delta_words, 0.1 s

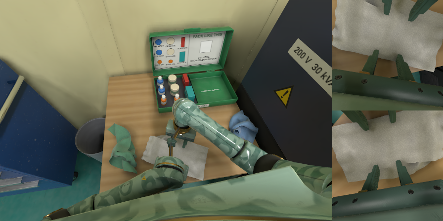R 53 617 243, -4 99 -15, -96 0 28, 38. L 23 623 152, 7 95 32, 96 2 -27, 41. Base. Head -11 56. Camera 660, 0 83 56, 100 0 0

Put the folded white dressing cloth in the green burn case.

R left 3 down 1 away 1 ccw 2 L right 4 down 2 near 1 ccw 2 tipright 1 B500500500 E500500
